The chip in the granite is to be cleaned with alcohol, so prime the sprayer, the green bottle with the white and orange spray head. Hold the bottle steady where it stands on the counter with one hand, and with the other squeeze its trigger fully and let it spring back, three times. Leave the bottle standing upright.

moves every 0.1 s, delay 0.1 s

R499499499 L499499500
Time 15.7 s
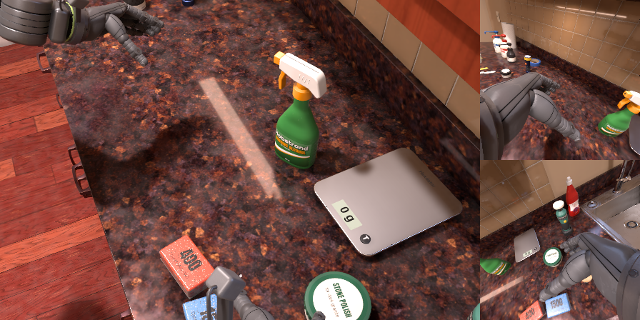C550 R506628305495559581591536479081t513490603i518589604m503590605r489590602l476588586e463617206 L460634425577562488485499401081t513510603i518411604m503411605r489410602l476412586e354607438

Rm500499500 L499499500
Ri498500500m500484499r500491501l500498501
R499500500i496500500m500463488r500464495l502480506
Ri496500500m501453468r502446473l505455497
Ri497500500m502464463r502456456l506448473
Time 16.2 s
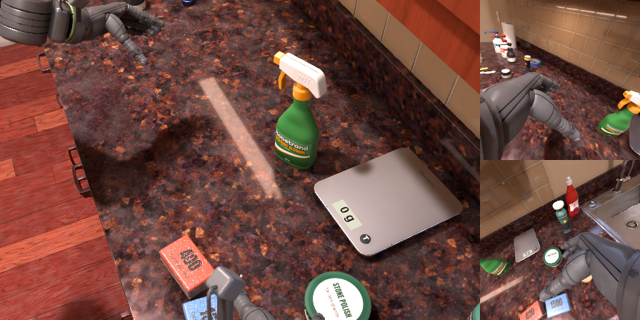C550 R506628305495559581591536479073t513490603i515589604m503562599r489566601l477576590e463617206 L460634425577562488485499401081t513510603i518411604m503411605r489410602l476412586e354607438

Rm501484473l504467460
Rm501496488
Rm500499494l500500488
Rm500500496r500501495l500501496 Lr500501500
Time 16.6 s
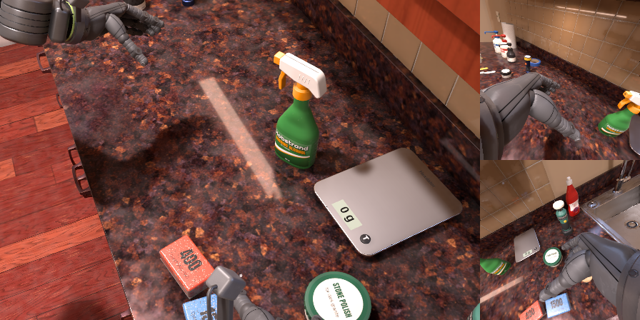C550 R506628305495559581591536479061t513489603i513589604m505537566r491533560l482533553e463617206 L460634425577562488485499401081t513510603i518411604m503411605r489410602l476412586e354607438

R499498503502502504500t500505501i500496501r500501496 L502499499500502499500t500496501i500505501m500505500r500505500l500503502
R500497509504504510500 L507498500501505498500r500505500
R501495518507507517500t500505501i500495501 L513496501501508497500t500496501i500505501m500505500r500505500l500503502
R502495526510510524500t500506501i500494501m500500499l500500499 L519494503501511496500t500493501i500503500m500501500l500503501
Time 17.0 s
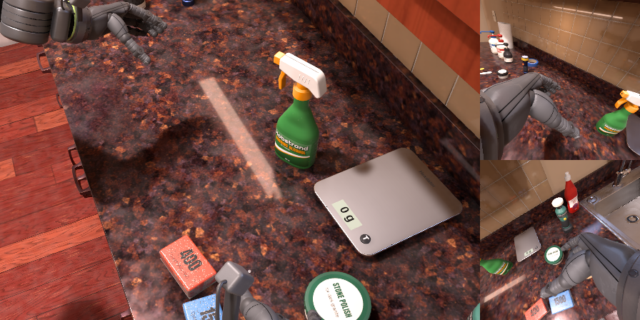C550 R506628307493556583587544477054t513494604i513585605m505537563r491534556l482533551e465617207 L461634425578561485481500402079t513507604i518416605m503415605r490415602l476415587e354606438

R502494532512512528500t500501500i500499500m501500500 L523492504501513496500t500482502i500508501m500503500
R501493535513513531500 L526490505501514496500t500495501i500502500m500502500
R499492536513513532500e527499529 L527489506501515495500t500504499i500498500l501501501
R499492536513513532500e523497528 L527487507501515495500
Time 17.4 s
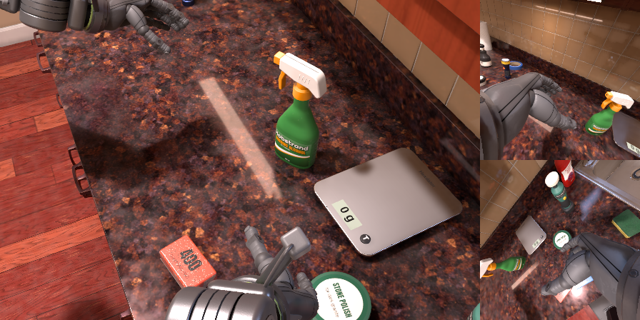C550 R507625319490539591562574475051t513496604i513583605m506537562r491534555l482533550e475619217 L471631426577558473466502406065t513496606i518421606m503417605r490416602l476417588e356602438

R499492536513513531500m499500500e521498529 L527487507501515495500
R498492537513513531500e519502528 L528487507501515495500l500499500
R498492539513514532500 L529487507501514495500
R498491539513514532500 L530487507501514495500
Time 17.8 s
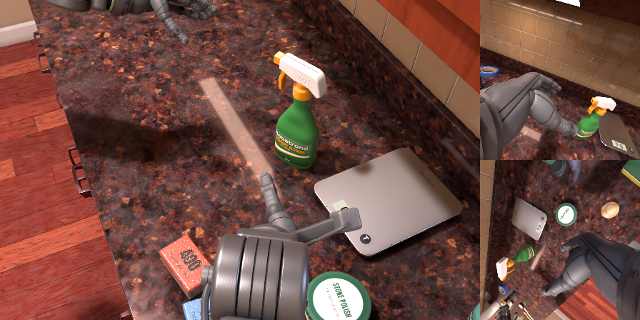C550 R507622333494520598524596482052t513496604i513583605m505537562r491534555l482533550e483619227 L481627428574554460449506414074t513504604i518417606m503418605r490417602l477418589e362595437

R498491540513514532500 L531488506501515495500
R497491540514513532500 L533489504501515495500
R497491540514513532500 L534491501501515495500
R497490541514513531500 L536493499501514495500
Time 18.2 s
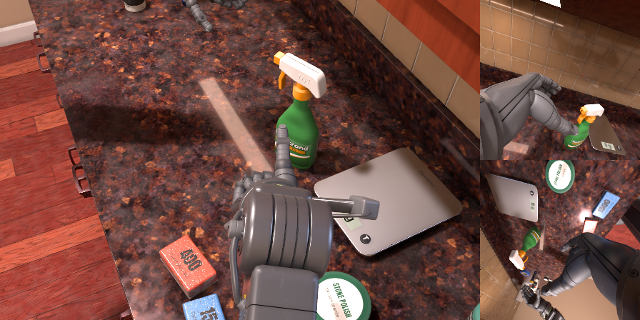C550 R507618348506503600482598498052t513496604i513583605m505537562r491534555l482533550e489621238 L493623430568550447434510425074t513504604i518417606m503418605r490417602l477418589e373587436

R498490540513513530500 L536496495501513495500
R498491539512512529500 L535499491501512496500
R498492533510511525500 L530502488500509497500
R498493526509509520500 L524504488500506498500
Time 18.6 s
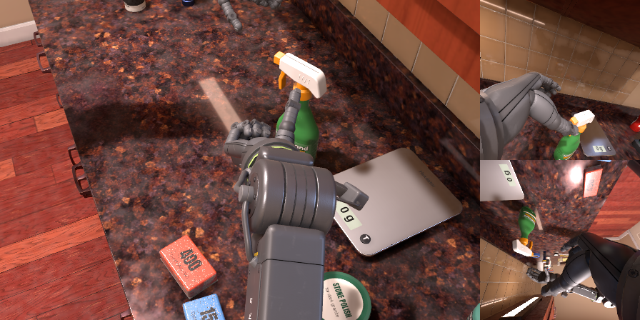C550 R508615363523493597448583518052t513496604i513583605m505537562r491534555l482533550e493624249 L506622428561548437423514437074t513504604i518417606m503418605r490417602l477418589e388585433

R498495516506506513500 L515503491
R498497507 L506501494
hold
R499499499
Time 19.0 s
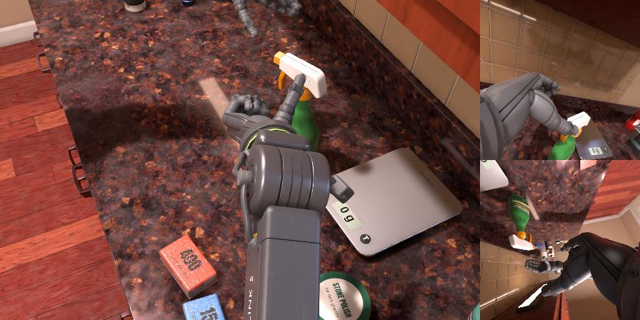C550 R508613369531491595437573528052t513496604i513583605m505537562r491534555l482533550e494625254 L511623425559547434421515440074t513504604i518417606m503418605r490417602l477418589e395586433

hold
hold
hold
hold
R498499498 L498498499
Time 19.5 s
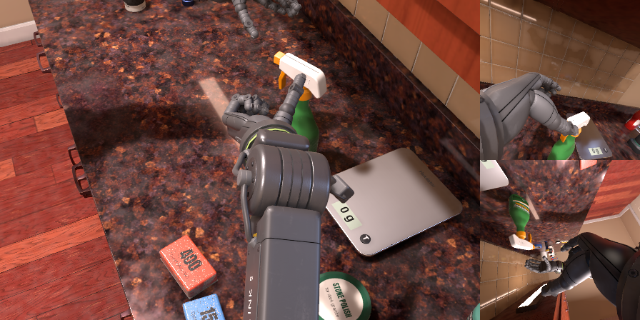C550 R508613369531491595437573528052t513496604i513583605m505537562r491534555l482533550e494626255 L511623425559547434421515440074t513504604i518417606m503418605r490417602l477418589e395587433

L498498498
hold
hold
R499499499
hold
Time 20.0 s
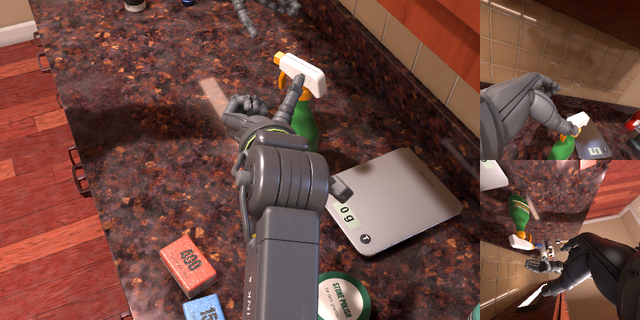C550 R508613369531491595437573528052t513496604i513583605m505537562r491534555l482533550e494626254 L511623424559547434421515440074t513504604i518417606m503418605r490417602l477418589e395586433

L499500499
R499503499e500502500 L499503499e502506501
R499509499e500508500 L499508499e502512501
R499516499e500516500 L499515499e502518500
R499522499e500523501 L499522499e502524500
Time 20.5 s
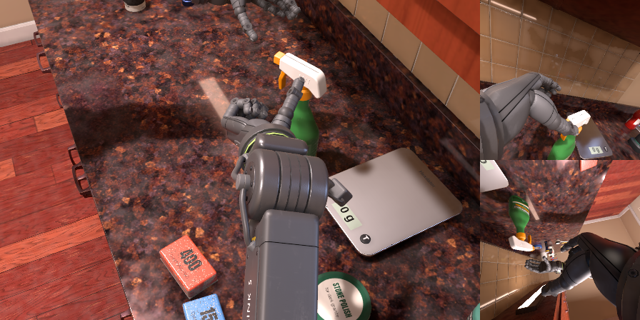C550 R508615369531491595437573527052t513496604i513583605m505537562r491534555l482533550e494626254 L511625424559547434421515440074t513504604i518417606m503418605r490417602l477418589e395588433

R499527499e500527500 L499528499e502529501
R499529499e500529500 L499530499e502530501
R499529499e500529500 L499529499e502530501
R499526499e500528501 L499526499e503527500
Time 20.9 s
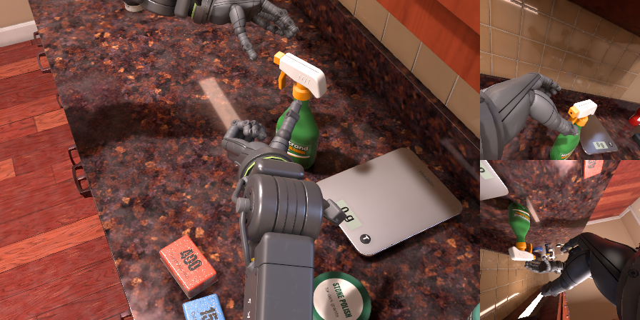C550 R508625369531491595437573528052t513496604i513583605m505537562r491534555l482533550e494635254 L511635424559547434421515440074t513504604i518417606m503418605r490417602l477418589e395598434

R499523499e500525501 L499523499e503524499
R499523499e500524501 L499522499e503524499
R499524499e500525501 L499523499e502525499
R499526499e500527501 L499525499e502527500
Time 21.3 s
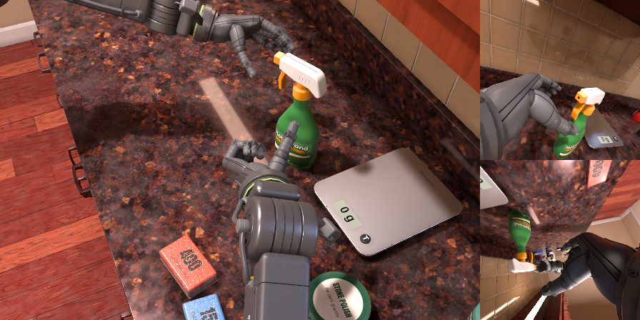C550 R508634369531491595437573528052t513496604i513583605m505537562r491534555l482533550e494644254 L511644424559547434421515440074t513504604i518417606m503418605r490417602l477418589e395607434

R499525499e500527501 L499525499e502526500
R499524499e500525501 L499524499e503525500
R499522499e500524501 L499522499e503523499
R499522499e500524501 L499521499e503523499
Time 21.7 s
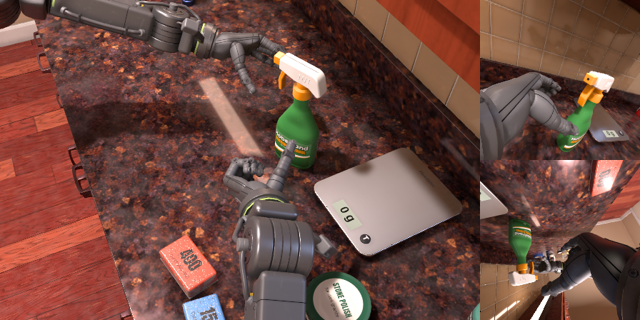C550 R508644369531491595437573528052t513496604i513583605m505537562r491534555l482533550e494654254 L511654425559547434421515440074t513504604i518417606m503418605r490417602l477418589e395617434

R499522499e500524501 L499522499e503523499
R499522499e500524501 L499522499e503523499
R499520499e500523501 L499520499e502521498
R500515499e501520502 L499515499e502518497
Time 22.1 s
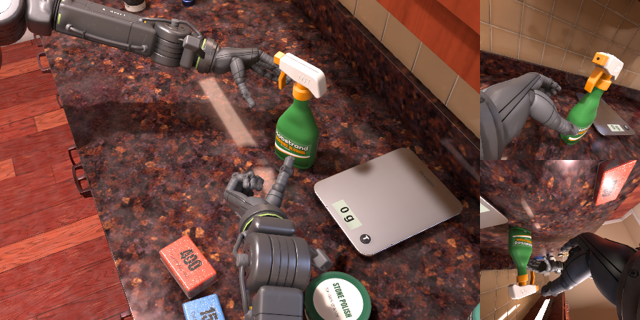C550 R508652369531491595437573528052t513496604i513583605m505537562r491534555l482533550e494662254 L511662425559547434421515440074t513504604i518417606m503418605r490417602l477418589e395625434

R500509499 L499509499e502511497
R499503499 Le503504498
hold
hold
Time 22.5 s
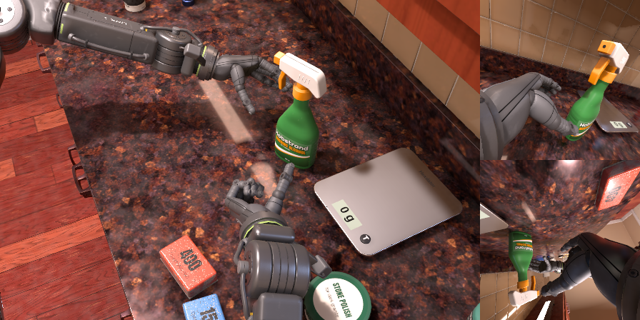C550 R508655369531491595437573528052t513496604i513583605m505537562r491534555l482533550e494667254 L511665425559547434421515440074t513504604i518417606m503418605r490417602l477418589e395629433

hold
hold
hold
Le503498498
Le505493495
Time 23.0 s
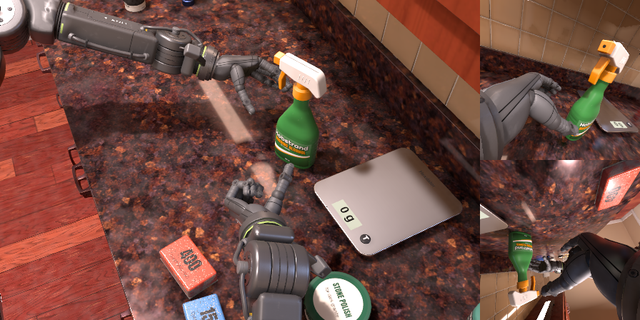C550 R508655369531491595437573528052t513496604i513583605m505537562r491534555l482533550e494667254 L511665425559547434421515440074t513504604i518417606m503418605r490417602l477418589e395629433

Le508488492
L500499498e511484489
Le513481485
R500499500501501501500 L502502496e514486487
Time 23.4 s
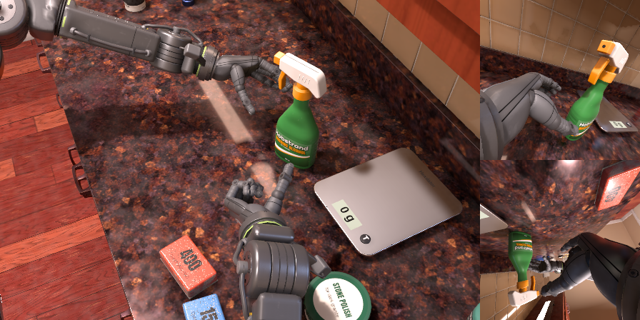C550 R508655369531491595437573528052t513496604i513583605m505537562r491534555l482533550e494667254 L511665424559547434421515440074t513504604i518417606m503418605r490417602l477418589e397625431

R500498505502502505500 L508507489e512503497
R500497511504503509500 L515512482500499499500e512518506
R500497517505505513500 L519516479e513529511
R501496520506506515500 L520517478500498500500e515528508
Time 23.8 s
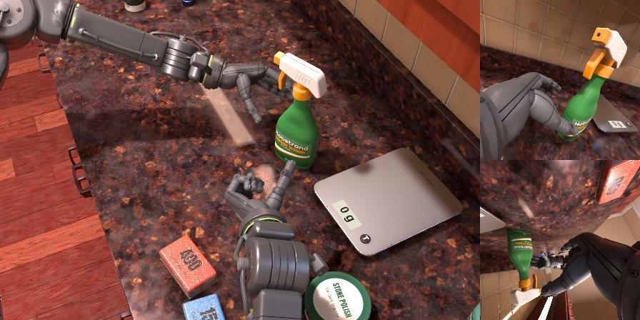C550 R508655371534490594433567531052t513496604i513583605m505537562r491534555l482533550e494668256 L515668420559547435422516440074t513504604i518417606m503418605r490417602l477418589e400625429

R500495522507507517500 L519515478e518521502
R499495522508507518500 L516513480t500495500i500503500m500504500r500504500l500504502e521508494
R499494523508508518500 L512510483t500490500i500509500m500510500r500510500l500509503e521499490
R499494524508508518500 L508508488t500488500i500510500m500512500r500512500l500511502e517497490
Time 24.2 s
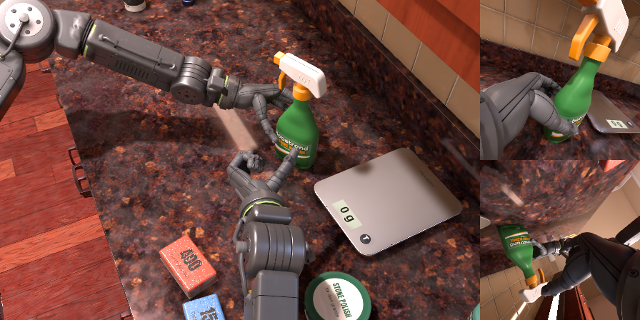C550 R509653380544490589424548543052t513496604i513583605m505537562r491534555l482533550e495669262 L522674413560547435422515439069t513501605i518419606m503420605r490419602l477420590e406632430

R499493525507507518500 L504504493t500489500i500510500m500512500r500512500l500510501e510498494
R500494527507507518500 Lt500488500i500510500m500512500r500512500l500511500e504501498
R502494529507507518500 Lt500502500i500510500m500512500r500512500l500505500
R504494531508508517500 Lt500494500i500502500m500500499r500502500l499500500
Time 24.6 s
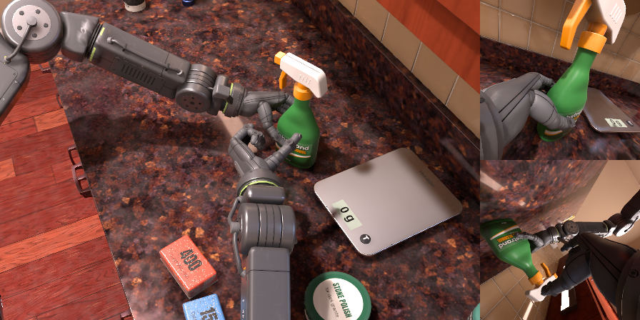C550 R510651389554494584420526554052t513496604i513583605m505537562r491534555l482533550e495668269 L523675411560547435422515439049t513492605i518430606m503433606r490434602l477435592e410631427

R507494531507507516500 Lt500481498i500506499m500501499l500497500
R509494530506506514500 Lt501469494i500509498m500502498
R511496528504504511500 Li499511498m500505498
R510497522503503507500 Lt501472494i499516498m500510498r500502500l500502500
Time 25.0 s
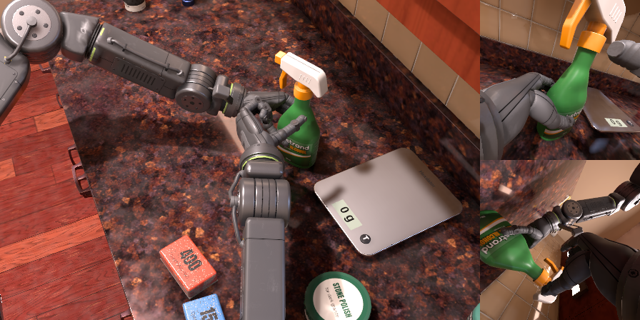C550 R513649401561499579421505561052t513496604i513583605m505537562r491534555l482533550e495667280 L523676411560547435422515439047t513489605i518429605m503431605r489434602l477433592e410631427

R506499512 Lt501474494i500518498m500512498r500505499l500503500
hold
hold
R499499498
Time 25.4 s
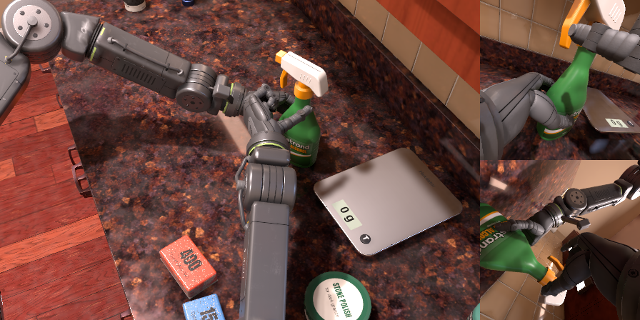C550 R516649405563500578422501563052t513496604i513583605m505537562r491534555l482533550e493667287 L523676411560547435422515439046t513489604i518429605m503432605r489435602l477435592e410631427

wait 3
L499499497
R498498498
hold
L499499497
R499499498
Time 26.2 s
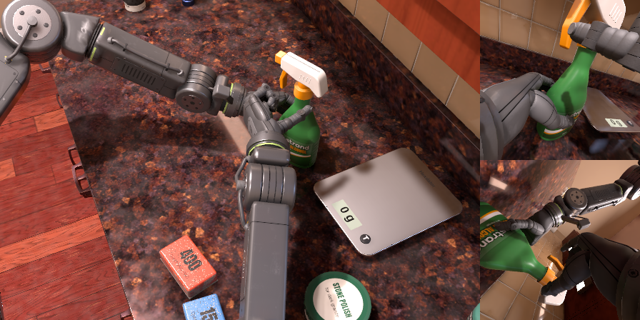C550 R516649405563500578422501563052t513496604i513583605m505537562r491534555l482533550e493667287 L523676411560547435422515439046t513490604i518430605m503432605r489435602l477435592e410631427

hold
Rt500501500i500499500
R502499502
R506499507
R508499511
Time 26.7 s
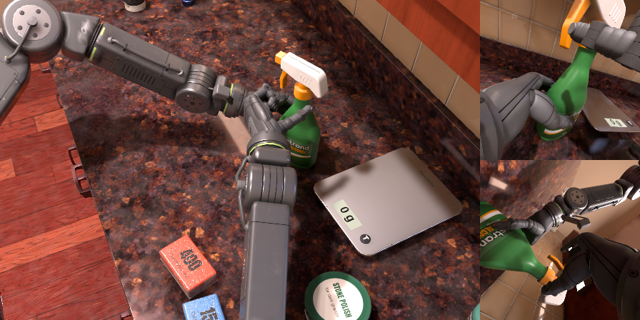C550 R516649406563500578422501563051t513496604i513582605m505537562r491534555l482533550e493667287 L523676411560547435422515439046t513490605i518430605m503432605r489435602l477435592e410630427

R508499512 Lt500472494m501510498
R508498510
R506499508
R504499505
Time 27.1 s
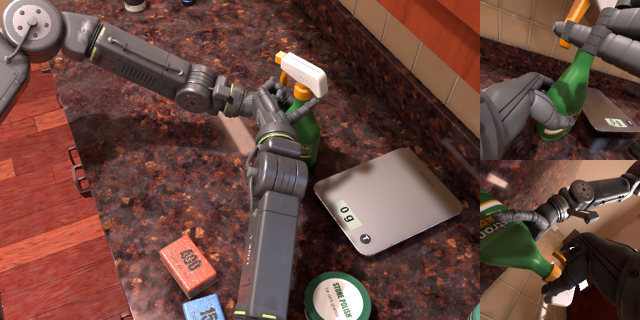C550 R520649410563500578422501563050t513497604i513582605m505537562r491534555l482533550e491668293 L523676411560547435422515439047t513490605i518430605m503432605r489436602l477435592e410630427

R502499502t500502500i500497500
Rt500508500i500492500
R501499498t500512500i500487500
Rt500512500i500487500
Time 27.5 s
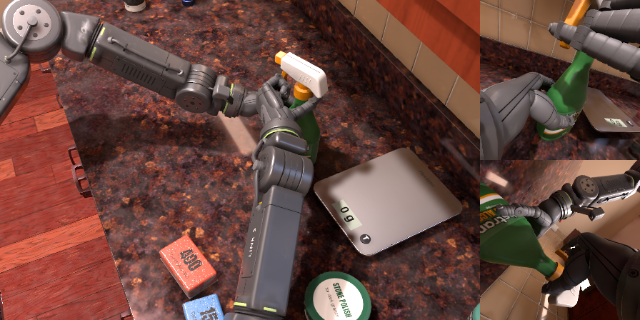C550 R521649412563500578422501563046t513499605i513579605m505537562r491534555l482533550e490668296 L523676411560547435422515439047t513490605i518430605m504432605r489435602l477435592e410630427

R501499497t500504500i500498500
Rt500510500i500488500m500500499r500500499
Rt501522498i502475498m500500497r500500498l501500498
Rt502533494i503463493r500500497
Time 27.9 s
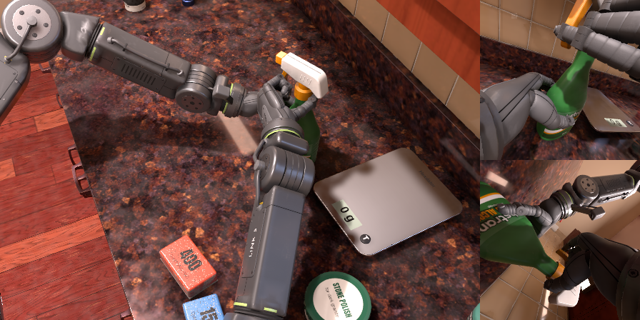C550 R522649412563500578422501563039t513505604i513575605m505537562r491534555l482533550e490668296 L523675411560547435422515439047t513490605i518430605m504432605r489435602l477435592e410630427

Rt502532494i503467493m501500497 L499499498
Rt504536490i503469490m501500497r500500498l501500498
Rr500500498
Rm500500497r500500498l500500498
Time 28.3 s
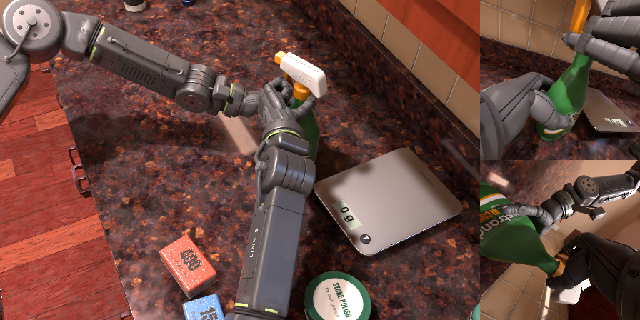C550 R522649412563500578422501563028t512510605i515565606m506537558r492533552l482533547e490668296 L523676411560547435422515439046t513490605i518430605m504432605r489435602l477435592e410630427

Rt503529493i499473492
R498499499t501512498i499488498m499500500
R498499500t500499500i499500500m500500502r500500501l500500501
R497498500500501500500t500499500i501501500
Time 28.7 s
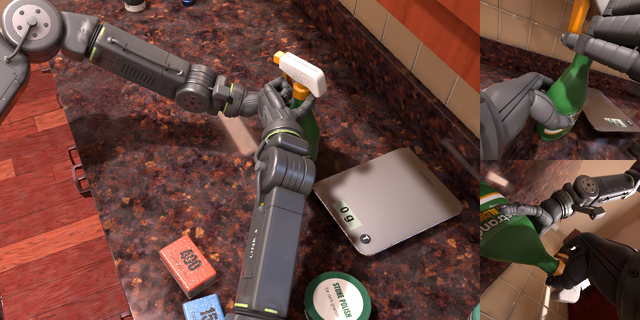C550 R522649411563500578422501563029t512510605i516566606m505537556r492533551l482533546e490668296 L523675411560547435422515439046t513490605i518430605m504432605r489435602l477435592e410630427

R497499500t500501500i501500500
R497499499t499502500i501496500
Rt499501500i501498500
Rt499496500i499504500m500500502r500500502l500500501
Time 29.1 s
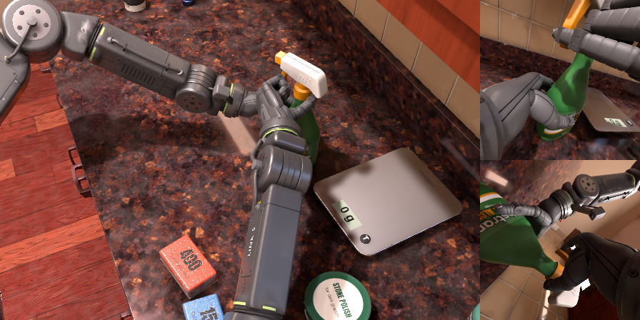C550 R521649412563500577423501563039t513504604i517574606m506537558r492533552l482533547e491668296 L523676411560547435422515439046t513490605i518430605m504432605r489435602l477435592e410630427

Rt499494500i498507500m500500503
Rt499494500i496508500m500500503l500500501
Rt500498500i497503500m500500503r500500502l500500501
Rl500500501
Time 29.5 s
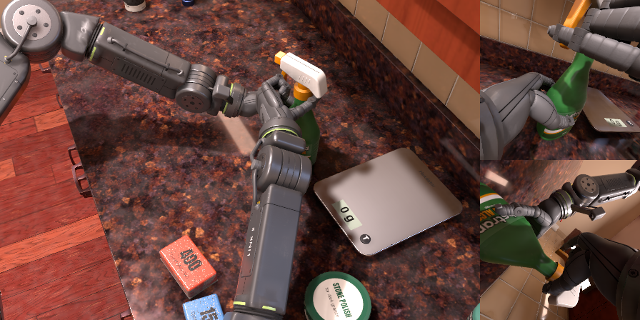C550 R521649412563500577423501563049t512498604i515581606m506537560r492533553l482533548e491668296 L523676411560547435422515439047t513490605i518430605m504432605r489435602l477435592e410630427

Rt500502500i499499500r500501502l501499502
Rt500507500i500494500
R500499498t500512500i500489500
R500499497t500512500
R500499497t500502500i499500500
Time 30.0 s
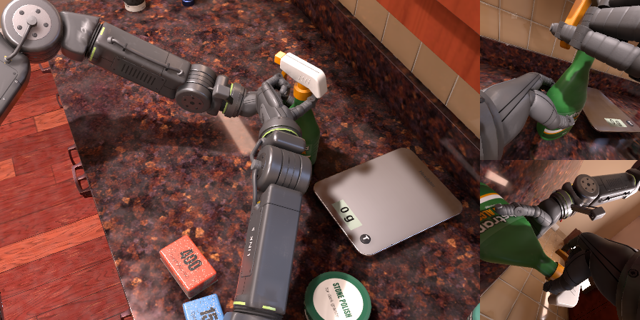C550 R521649412564500577423501564040t513503604i513576606m506537562r492534556l482532550e491668296 L523675411560547435422515439047t513490605i518430605m504432605r489435602l477435592e410630427

Rt501514500i501487500m500500498r500500498l500501499
Rt502526497i502473497m500500497l500500498
Rt502533494i503465494r500500497
Ri502469495m500500497l501500498
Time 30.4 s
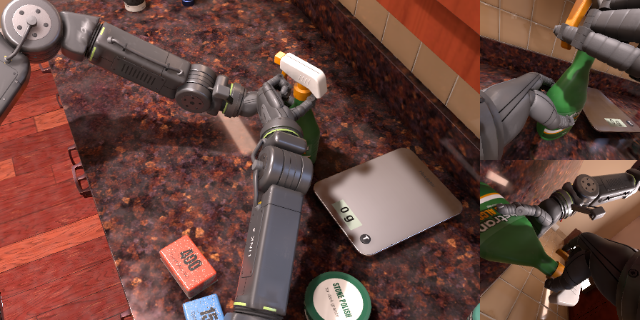C550 R522649412564500577423501564035t512507605i513573606m506537561r492534555l482533549e491668296 L523675411560547435422515439047t513490605i518430605m504432605r489435602l477435592e410630427

Rt504536490i502470491m500500497r500500498l501501498
Rt505536489r500500498
Ri502470490m500500497r500500498l500500498
R498498499501500500500t505531492i502474493l500500499
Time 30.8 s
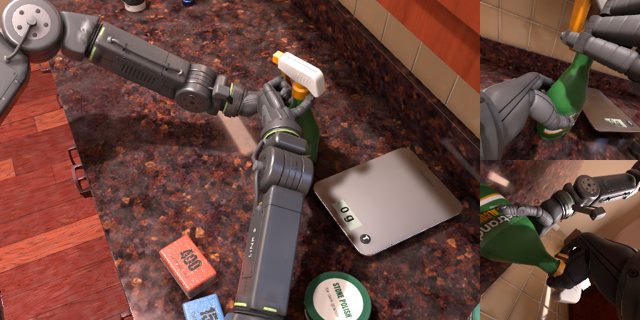C550 R522649412564500577423501564028t511511605i514566606m506537557r492534552l483533547e491668296 L523675411560547435422515439047t513490605i518430605m504432605r489435602l477435592e410630427

Rt502513499i501488499m500500499
R497497499t500499500i501500500m500500502r500500501l500500501
R497497499t500499500i500501500
R498497499501500500500t499501500i499499500
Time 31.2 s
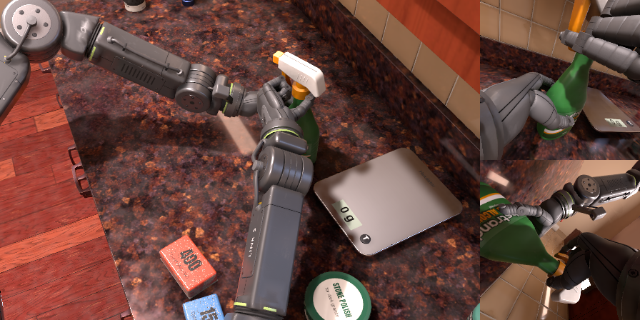C550 R521649412563500577423501563033t511508605i514570606m506537556r492534551l482533546e491668296 L523675411560547435422515439047t513490605i518430605m504432605r489435602l477435592e410630427

Rt499503500i500496500
Rt498501500i500498500
Rt499496500i500503500m500500502r500500502l500500501
Rt499494500i499507500m500500504 Lt502472494i499516498r501503500
Rt500494500i499507500l500499502
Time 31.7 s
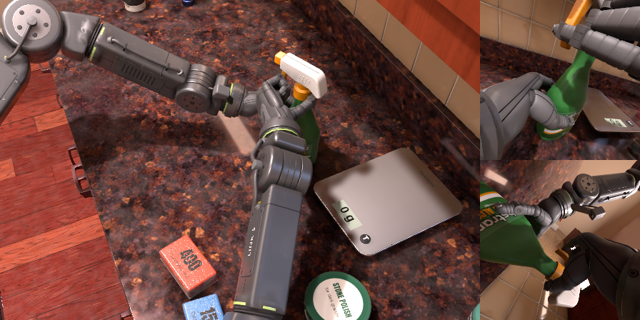C550 R521648412563499577423500563041t512502604i514575606m506537558r492534552l482533547e490668296 L523675411560547435422515439047t513490605i518430605m504432605r489435602l477435592e410630427

Rt501498500i499503500m500500503r500500502l500499502
Ri500499500l500500501
R498499498i500499500l500500502
Rt501506500i500494500
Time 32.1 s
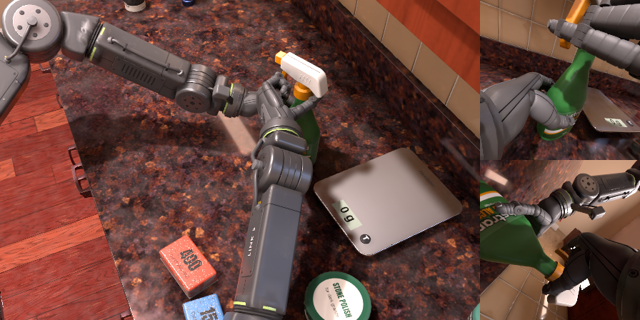C550 R521648412563499577423501563048t512498605i513580606m506537562r492534555l482533549e490668296 L523676411560547435422515439047t513490605i517430605m504432605r490435602l477435592e410630427

R499499498t501512500i500489500
R500499497t500511500
Rt500503500i500501500
R500499497t500508500i500491500m500500499r500500499l500501499
Rt501521498i501477498m500500497r500500498l501500498
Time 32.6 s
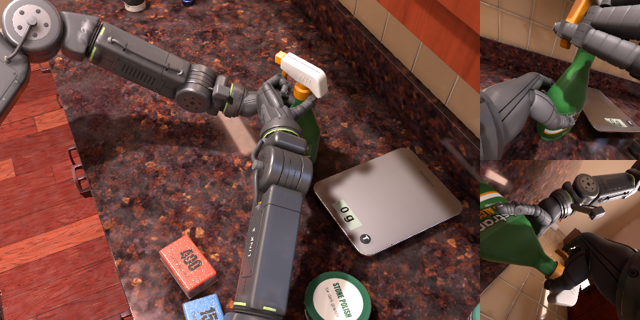C550 R521648412563499577423501563039t513504605i513576605m506537562r492534555l482532550e491668296 L523676411560547435422515439047t513490605i517430605m504432605r490435602l477435592e410630427

Rt502532495i503464494r500500497
Rm500500497l501500498
Rt504536491i503469491m500500497r500500498l501500498
Rt504537490i502471491r500500498
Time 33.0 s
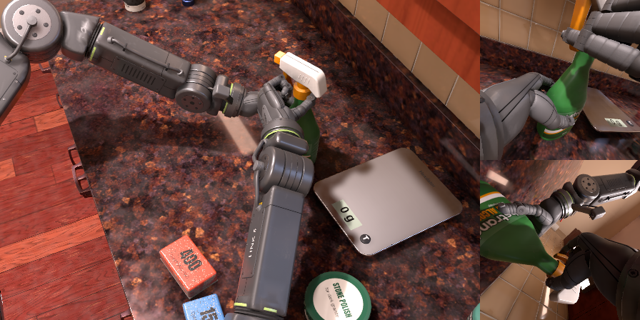C550 R522649412563500577423501563030t512509605i514566606m506537559r492534553l483533548e491668296 L523676411560547435422515439046t513490605i517430605m504432605r490435602l477435592e410630427

Rm500500497r500500498l500500498
Rt504531492i501474493
Rt502513498i501489498m500500499l500500499
R497498499t500499500i501500500m500500502r500500501l500500501
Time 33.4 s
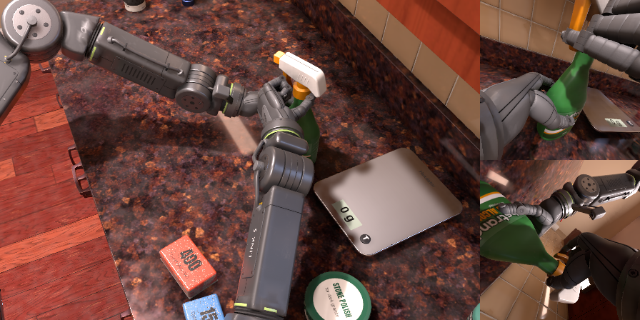C550 R522649412563500577423501563029t511510605i514566606m506537556r492534550l483533546e491668296 L523675411560547435422515439046t513490605i517430605m504432605r490435602l477435592e410630427

Rt500499500i500501500
R497499499500500501500t499500500i500498500
Rt499502500i500496500
Rt499500500i501498500
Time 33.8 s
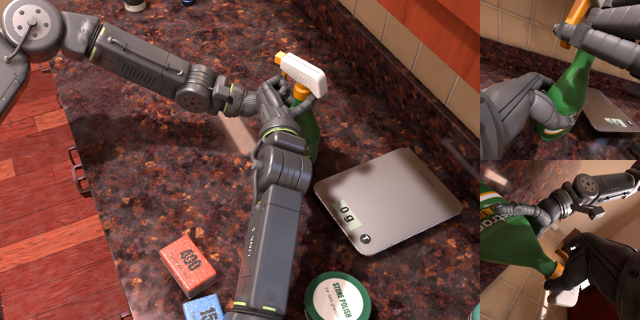C550 R521648412563500577423500563040t513503604i514574605m506537558r492533551l482533547e491668296 L523676411560547435422515439047t513490605i517430605m504432605r490435602l477435592e410630427

Rt499494500i500505500m500500502r500500502l500500501
Rt500488499i500512499m500500503r500500503
Rt500488499i498512499m500500504l500500501
Rt501495500i499507500l500500501 Lt500476495i500514498m500509498
R496499496i499500500r499500501l500500501 Lt500490499i500506500m500504499r500501500
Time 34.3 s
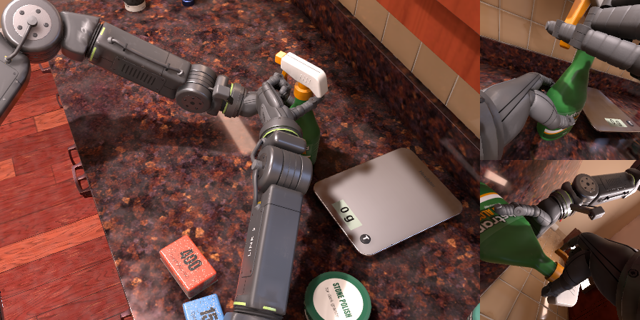C550 R521648412563500577423500563056t512492604i514585605m506537560r492533554l482533548e491668296 L523676411560547435422515439047t513490605i517430605m504432605r490435602l477435592e410630427

R493499492l500500502 Lt500501500i500499500m500499500r500499500
R489498486 Lt500501500l500499500
R486496482t500501500 Lt500501500i500498500m500498500r500498500l500497500
R484491479 Lt500501500i500498500m500498500r500497500l500496500
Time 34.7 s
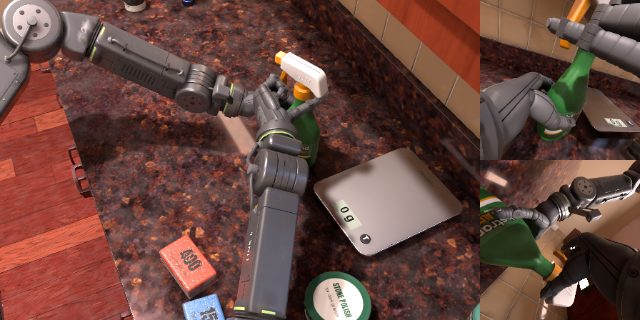C550 R519648410563500577423500563056t513492604i513585605m506537562r491533555l482533550e492667293 L523676411560547435422515439050t513492605i517428605m503431605r490435602l477435592e410630427

R482484478 Lt500504500i500496500m500495500r500494500l500494500
R481477477 Lt500510500i500491500m500491500r500487500l500487498
R480475476 Lt500513500i500487500m500486500r500484500l500485496
R481476476 Lt499512499i500488499m500488500l500487495
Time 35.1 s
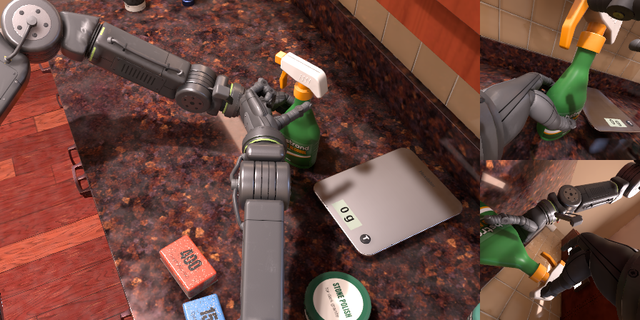C550 R514644403564500577423500564055t513493604i513585605m506537562r491533555l482533550e494663284 L523675411560547435422515439059t513496605i518423606m503426605r490428602l477427592e410630427

R482479478 L499499499i500494499m500492500r500491500
R485484481 L494495504i500499500
R487488485 L487490511t500501500i500502501
R491492489 L478483520e472508516
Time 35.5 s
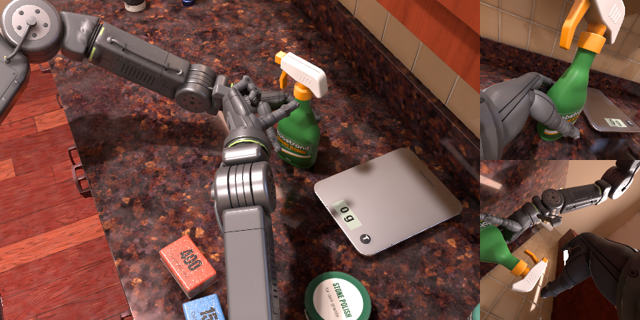C550 R507636395563500577423500563055t513493604i513585605m506537562r491533555l482533550e495660277 L523675411560547435422515439081t513508604i518412605m503414606r490413603l477414587e410631428

R493495493 L472479527i500501500e471493509
R495497495 L468476531e474475498
L466475531e478464489
L468477528e482467487
